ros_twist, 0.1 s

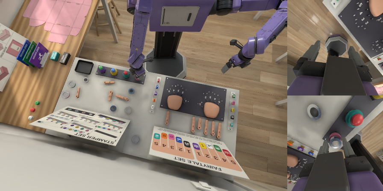R 412 -230 61, 0 0 -100, -79 -61 0, 47. L 400 309 165, 0 0 -100, 41 -91 0, 94. Base. Camera 826 -157 984, -29 -3 -96, -3 100 -3

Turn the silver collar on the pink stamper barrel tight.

right_twist: {linear: {x: 0.000, y: 0.000, z: 0.000}, angular: {x: 0.00, y: 0.00, z: 0.00}}
right_gripper: {position: 0.000}
left_twist: {linear: {x: 0.000, y: 0.000, z: 0.000}, angular: {x: 0.00, y: 0.00, z: 0.00}}
left_gripper: {position: 0.094}
cmd_vel: {linear: {x: 0.000, y: 0.000}, angular: {z: 0.00}}
